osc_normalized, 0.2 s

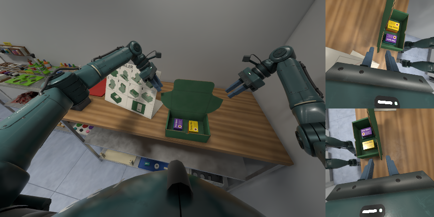R 586 -270 232, 1 57 -82, 100 -5 -3, 35. L 610 78 225, -7 -56 -82, -100 7 4, 33. Base. Head 6 44. Camera 111 9 553, 72 8 -69, 10 -99 0

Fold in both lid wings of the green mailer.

[0.017, 0.079, -0.102, 0.013, 0.003, -0.010, 0.36, -0.006, -0.082, -0.109, -0.002, -0.002, -0.014, 0.40, 0.000, 0.000, 0.000, 0.000, 0.000]
